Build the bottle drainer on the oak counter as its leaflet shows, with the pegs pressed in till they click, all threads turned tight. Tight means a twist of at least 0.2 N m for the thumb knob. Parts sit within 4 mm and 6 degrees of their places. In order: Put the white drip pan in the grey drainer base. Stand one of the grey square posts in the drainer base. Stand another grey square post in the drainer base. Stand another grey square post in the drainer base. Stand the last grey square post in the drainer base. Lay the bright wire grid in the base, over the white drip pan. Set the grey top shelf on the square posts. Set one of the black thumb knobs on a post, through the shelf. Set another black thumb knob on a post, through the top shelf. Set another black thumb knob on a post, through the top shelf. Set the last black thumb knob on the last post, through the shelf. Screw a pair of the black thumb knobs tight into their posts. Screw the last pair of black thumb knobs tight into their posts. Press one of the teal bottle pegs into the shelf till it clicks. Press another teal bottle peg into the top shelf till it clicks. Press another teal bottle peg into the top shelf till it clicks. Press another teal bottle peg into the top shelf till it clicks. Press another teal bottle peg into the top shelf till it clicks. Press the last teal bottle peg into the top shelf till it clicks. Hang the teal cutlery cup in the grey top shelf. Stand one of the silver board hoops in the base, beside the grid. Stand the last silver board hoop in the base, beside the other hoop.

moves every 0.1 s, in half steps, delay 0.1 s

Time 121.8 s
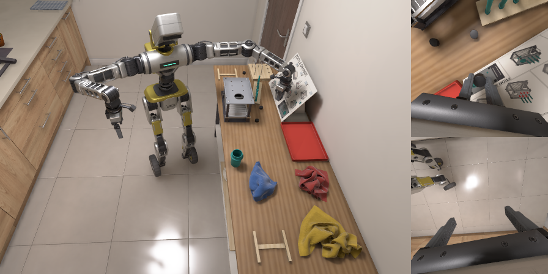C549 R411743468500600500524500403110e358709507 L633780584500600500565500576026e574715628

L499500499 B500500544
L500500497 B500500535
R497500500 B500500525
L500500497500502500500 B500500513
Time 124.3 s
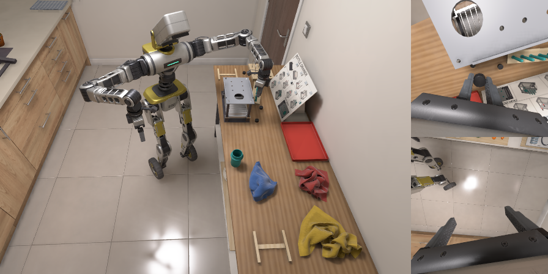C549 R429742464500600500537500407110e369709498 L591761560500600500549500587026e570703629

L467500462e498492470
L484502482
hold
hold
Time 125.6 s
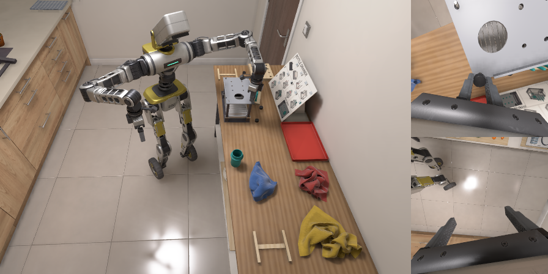C549 R429743464500600500537500407110e369709498 L581762553500600500548500588026e570702624

L499510501
L500510500
L500510500
L500510500
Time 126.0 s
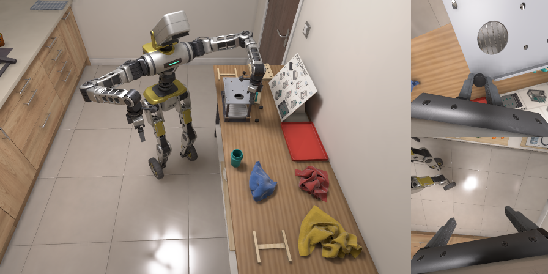C549 R429743464500600500537500407110e369709498 L581764553500600500548500588026e571703624

hold
hold
L500502500500546500500
L500502500500592500500
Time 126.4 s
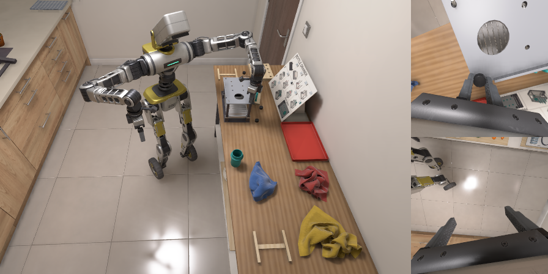C549 R429743464500600500537500407110e369709498 L581765553500600500551500586026e571703624

L500502500500610500500e500502503
L500502500500610500500
L500502500500610500500
L500502500500604500510
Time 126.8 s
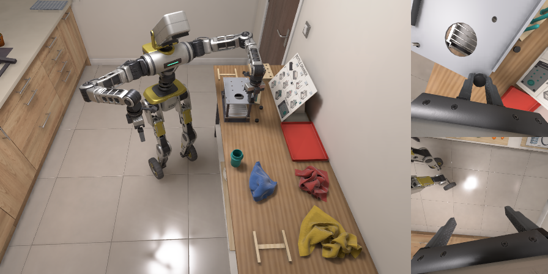C549 R429743464500600500537500407110e369709498 L581765553500600500597500523026e571704624

L500502500500566500508
L500502500500524500500
hold
hold
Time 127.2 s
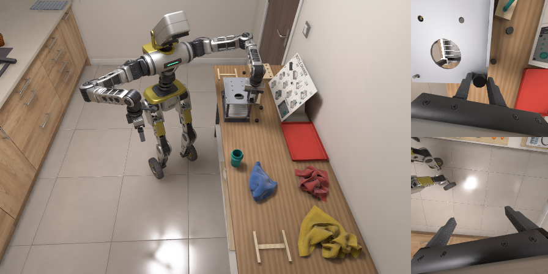C549 R429742464500600500537500407110e369709498 L581765553500600500599500483034e571706624

hold
L500476500500502500500e497486500
L503456500499506501500e496480504
L514456500493518502500e497488511
L528472502487534504500e500502517
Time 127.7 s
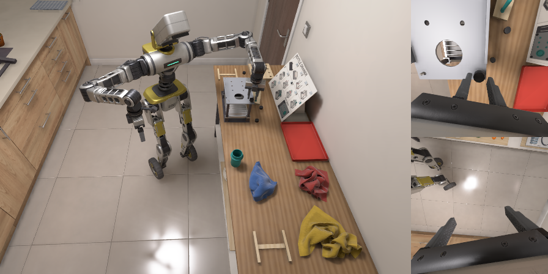C549 R429743464500600500537500407110e369709498 L582759553500600498597500477034e571703625

L540488502483548506500e502512521
L544498503482554507512e503518517
L543506505482558510500e503518508
L543516505482558513500
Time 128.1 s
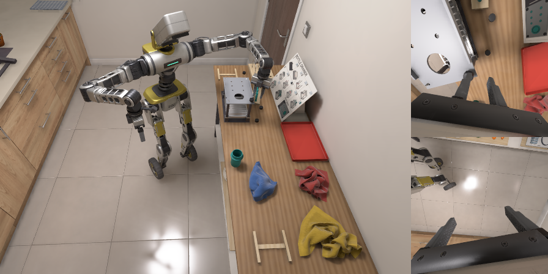C549 R429743464500600500537500407110e369709498 L590757554492599488585500447046e571706628

L543538505483558514500
L538562506486554514500
L531586505490544513500
L523600505494534509500
